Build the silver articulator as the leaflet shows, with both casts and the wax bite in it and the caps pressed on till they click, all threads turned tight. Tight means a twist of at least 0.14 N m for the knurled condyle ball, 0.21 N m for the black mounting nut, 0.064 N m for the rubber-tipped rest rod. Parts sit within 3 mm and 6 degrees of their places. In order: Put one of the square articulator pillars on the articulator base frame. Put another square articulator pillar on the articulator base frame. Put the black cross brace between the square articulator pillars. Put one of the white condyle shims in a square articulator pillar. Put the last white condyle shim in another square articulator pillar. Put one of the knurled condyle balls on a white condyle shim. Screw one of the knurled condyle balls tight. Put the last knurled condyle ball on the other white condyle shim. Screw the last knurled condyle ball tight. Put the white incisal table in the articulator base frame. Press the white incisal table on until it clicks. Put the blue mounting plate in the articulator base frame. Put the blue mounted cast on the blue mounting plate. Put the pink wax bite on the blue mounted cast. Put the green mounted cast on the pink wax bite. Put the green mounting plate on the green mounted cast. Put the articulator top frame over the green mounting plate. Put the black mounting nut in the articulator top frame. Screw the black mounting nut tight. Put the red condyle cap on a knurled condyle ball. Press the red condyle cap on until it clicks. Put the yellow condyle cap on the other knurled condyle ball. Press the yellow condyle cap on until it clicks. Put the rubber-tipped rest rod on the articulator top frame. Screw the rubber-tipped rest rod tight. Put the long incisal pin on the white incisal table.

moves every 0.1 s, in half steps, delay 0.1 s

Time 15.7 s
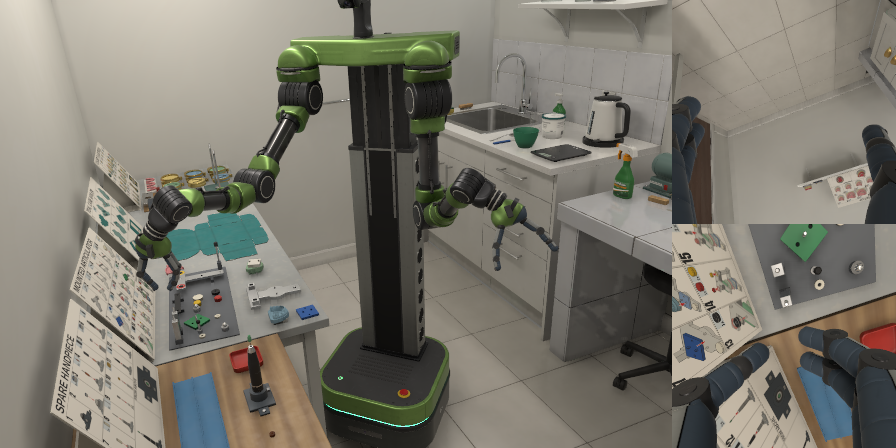C523 R369675573500600500600500508024t500479646i512520647m488520647e427636649 L608669564523579443595469497126t500575645i512426647m488426647e566678667

hold
hold
R502514511500484500500
R503534521500470500500
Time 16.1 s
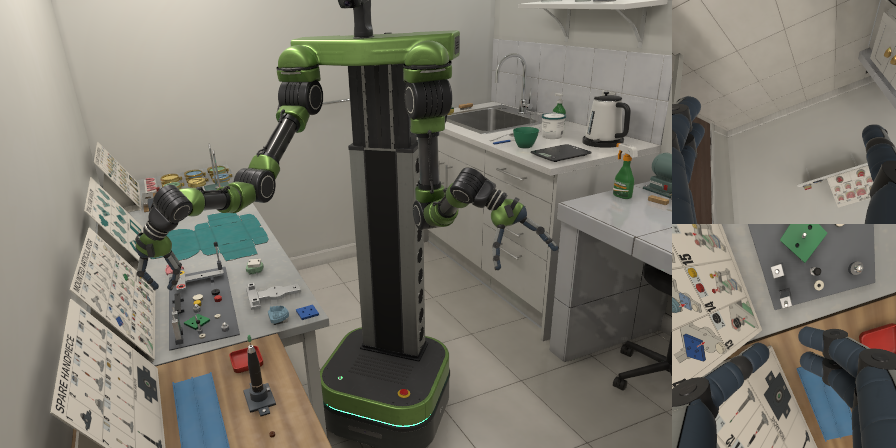C523 R369675573500600500600500508024t500479646i512520647m488520647e428636650 L608669564523579443595469497126t500575645i512426647m488426647e566678667

R505568526499466501500
R503590519497470500500
R502594511497480500500
R503582506499488499500
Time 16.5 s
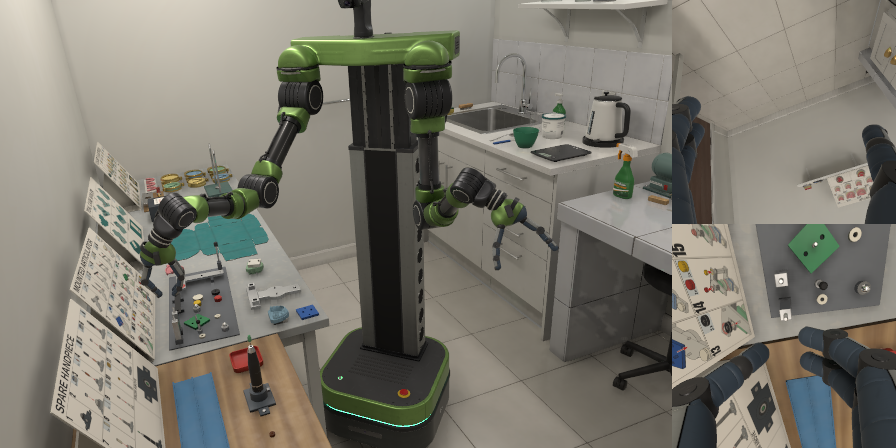C523 R369686577500600500596500526024t500479646i512520647m488520647e429645656 L609669564523579443595469497126t500575645i512426647m488426647e566678667

R501552504
hold
R500506503
hold
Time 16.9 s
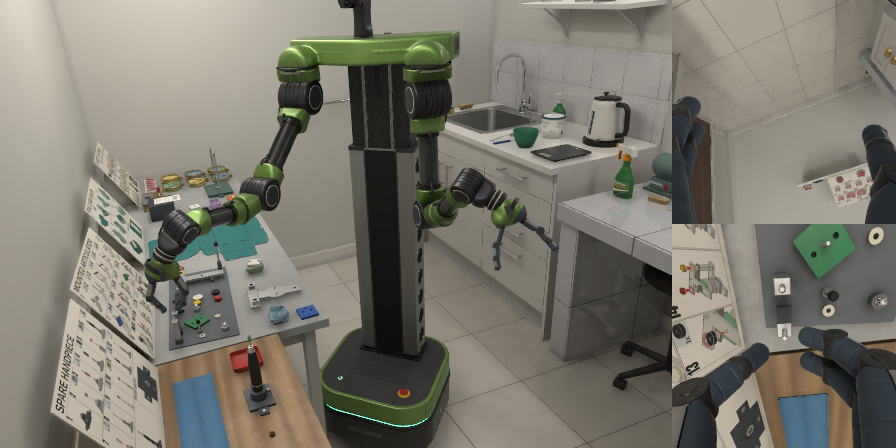C523 R369695577500600500595500530024t500479646i512520647m488520647e430646657 L608669564523579443595469497126t500575645i512426647m488426647e566678667

hold
hold
R501506501501504501500
R501518501501508501500
R501532501
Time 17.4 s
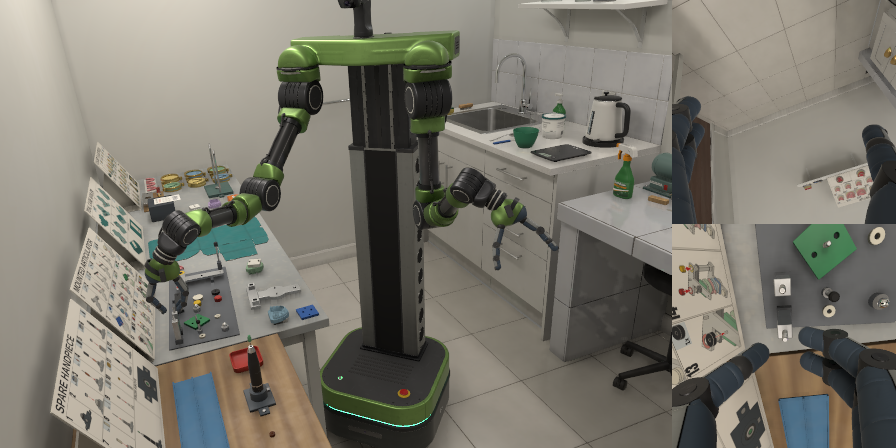C523 R369696577500600500596500529024t500479646i512520647m488520647e430646657 L608669564523579443595469497126t500575645i512426647m488426647e566678667

R500546503
R500552503
R501554504
R500542503
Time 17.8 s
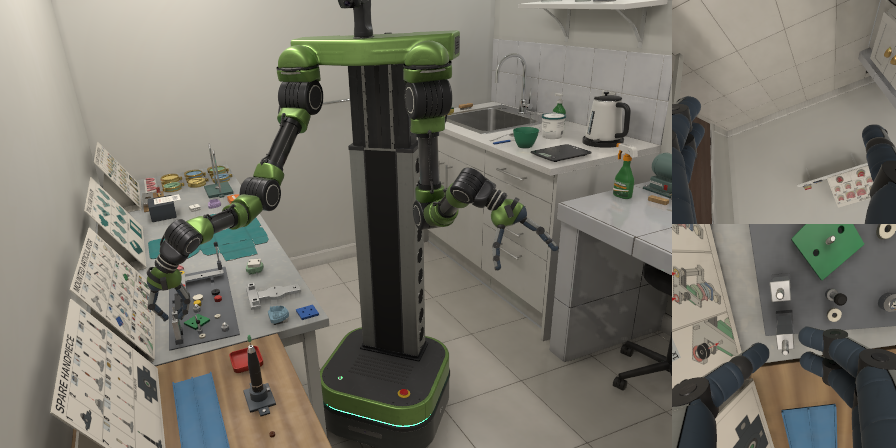C523 R369703577500600500596500526024t500479646i512520647m488520647e430645656 L608669564523579443595469497126t500575645i512426647m488426647e566678667

R500526503
hold
R501502501
hold
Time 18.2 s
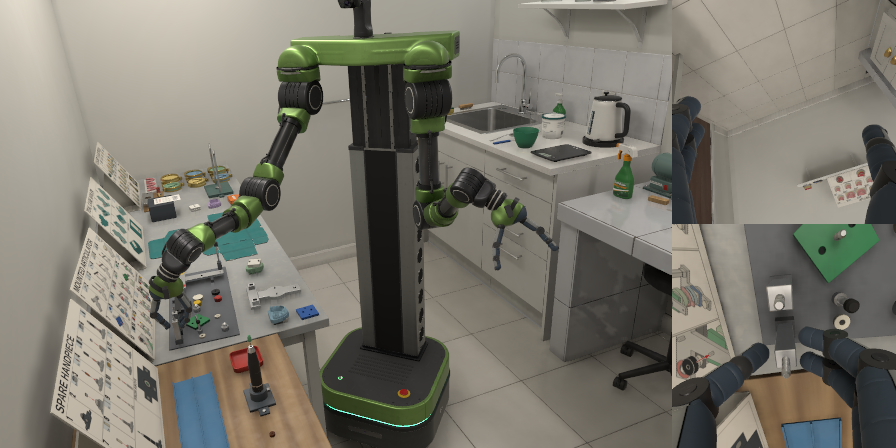C523 R369708577500600500596500526024t500479646i512520647m488520647e430645656 L608669564523579443595469497126t500575645i512426647m488426647e566678667

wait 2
Rt500506500i500495500m500495500
hold
Rt500506500i500495500m500495500
Rt500506500i500495500m500495500
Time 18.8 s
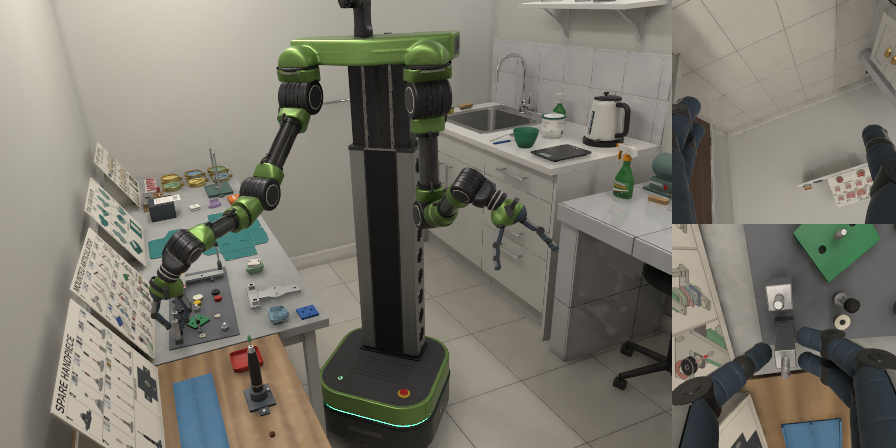C523 R369708577500600500596500526016t500484646i512517647m488517647e430645656 L608669564523579443595469497126t500575645i512426647m488426647e566678667

Rt500506500i500495500m500495500
Rt500501500i500499500m500498500
Rt500505497i500496498m500497498
Rt500509495i500493497m500494497
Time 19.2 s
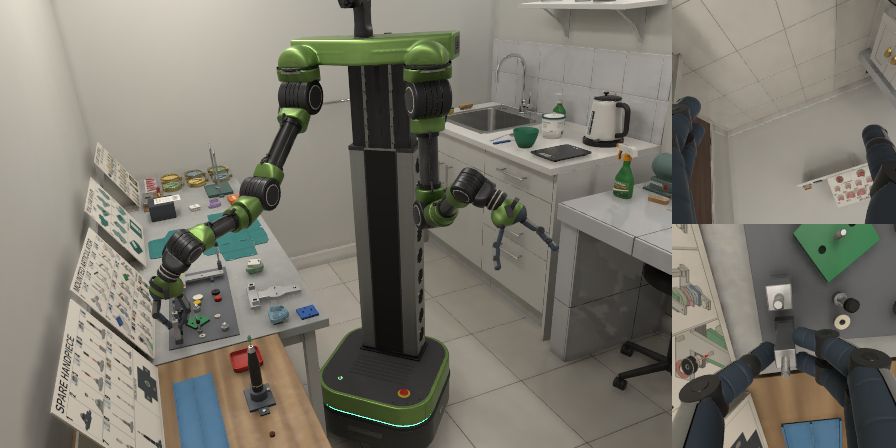C523 R369708577500600500596500526012t500486646i512515647m488515647e430645656 L608669564523579443595469497126t500575645i512426647m488426647e566678667

Rt500512494i500491496m500491496
hold
Rt500510496
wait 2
R501470504
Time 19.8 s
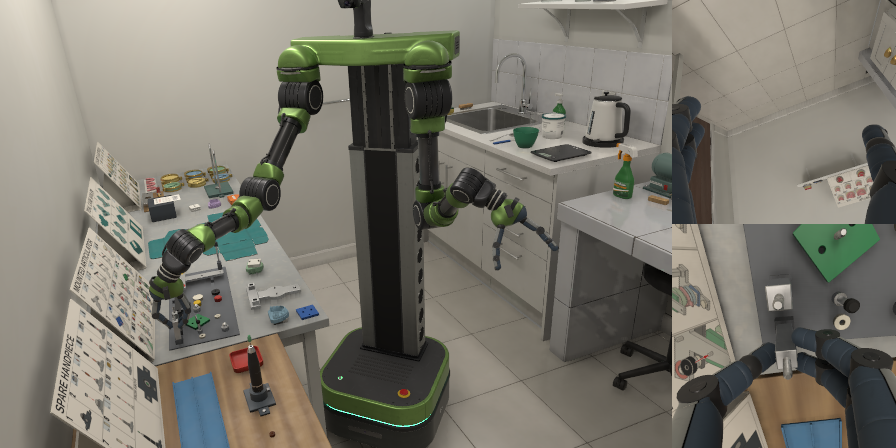C523 R369708577500600500596500526010t500487645i512515646m488514646e430645656 L608669564523579443595469497126t500575645i512426647m488426647e566678667

R507442507
R527416524
R553408546500502500500
R585418572
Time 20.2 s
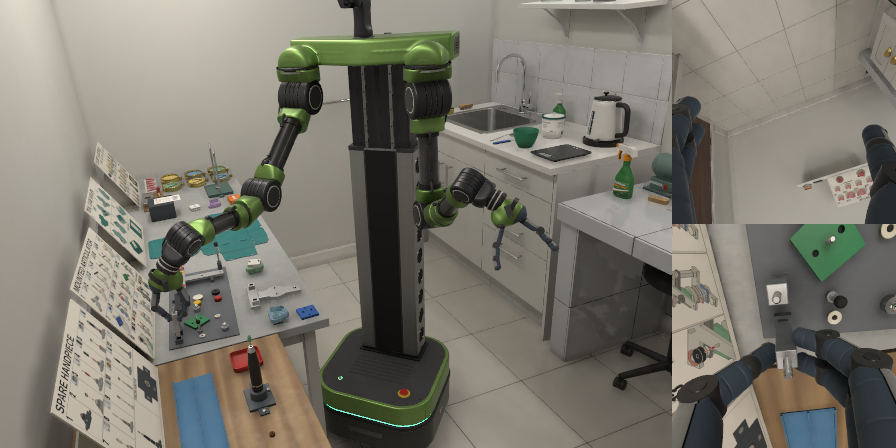C523 R371699579500600500596501526010t500487645i512515646m488514646e433650660 L608669564524579443595469497126t500575645i512426647m488426647e566678667

R609436590
R624460603
R630476609
R631494610
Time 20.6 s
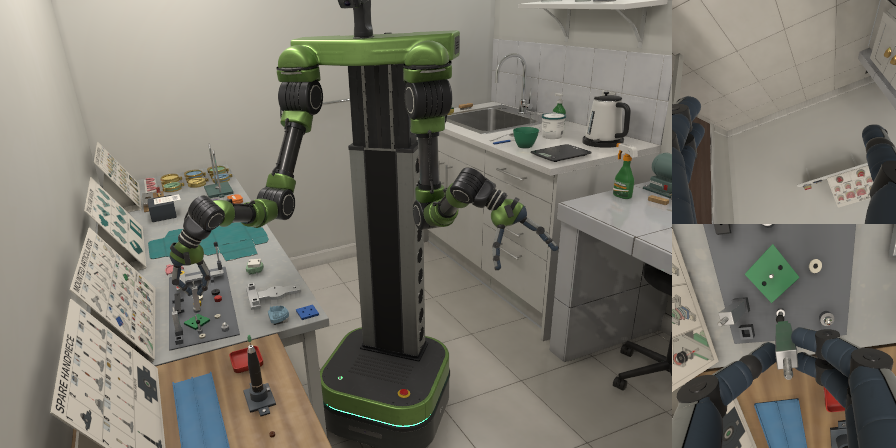C523 R389689593499600499597501526010t500487645i512515646m488514646e444664673 L609669564523579443595469497126t500575645i512426647m488426647e566678667

R630510609
R623530604
R611548594501502499500
R582562572
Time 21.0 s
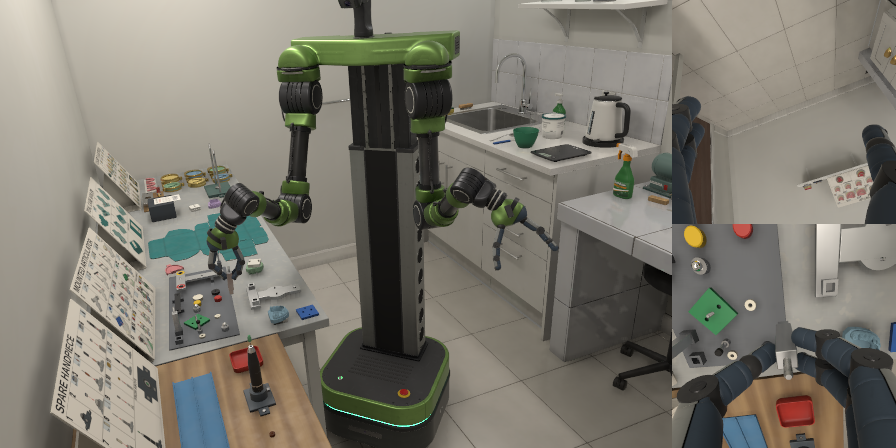C523 R410691611499600499597501526010t500487645i512515646m488514646e456674691 L609669564523579443595469497126t500575645i512426647m488426647e566678667

R553566546
R524550524
hold
hold
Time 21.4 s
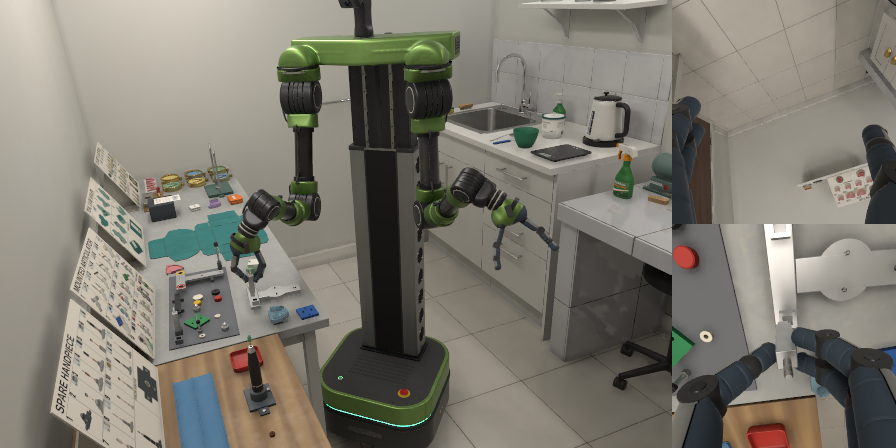C523 R419701619499600500597501525010t500487645i512515646m488514646e460676700 L609669564523579443595469497126t500575645i512426647m488426647e566678667

hold
hold
hold
R501500501500500494500
R500504500502498490500
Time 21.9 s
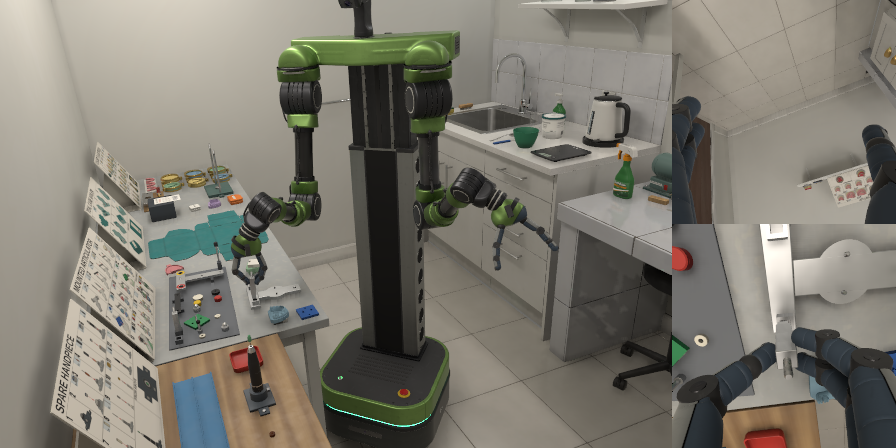C523 R419701619500600500597500525010t500487645i512515646m488514646e460676700 L609669564523579443595469497126t500575645i512426647m488426647e566678667

R499508501502498490500
R499510501
R499512501
R499512501
